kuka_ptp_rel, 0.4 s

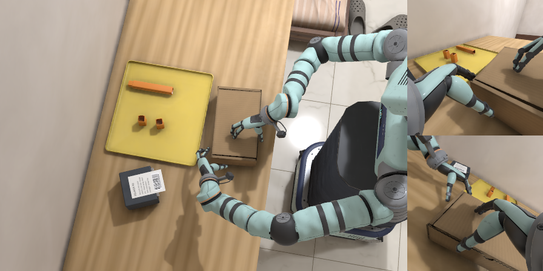R joints 53 22 -49 108 50 -99 107, 494 42 872, 2 35 -94, 100 1 2, 81, tips 13 -7 104, 18 85 105, 5 90 104. L joints 86 47 -110 61 -4 45 120, 593 122 837, -36 -59 -72, -85 52 0, 77, tips 12 7 104, 18 -79 107, 3 -85 105. Torso joints 221. Base. Camera 517 577 2567, 7 -29 -95, -98 -18 -2

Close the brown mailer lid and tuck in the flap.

R: PTP_REL {A1 -0.15, A2 -0.18, A3 0.03, A4 -0.64, A5 0.89, A6 -0.13, A7 -0.04}
R: GRIP(67.0)
R: SET_thumb({thumb_x -0.6, thumb_y 1.1, thumb_z 0.6})
R: SET_middle({middle_x -1.2, middle_y -3.7, middle_z 1.5})
L: PTP_REL {A1 -0.03, A2 -0.09, A3 -0.01, A4 -0.18, A5 -0.02, A6 0.11, A7 -0.01}
L: GRIP(79.6)
L: SET_index({index_x 0.0, index_y -1.3, index_z -0.8})
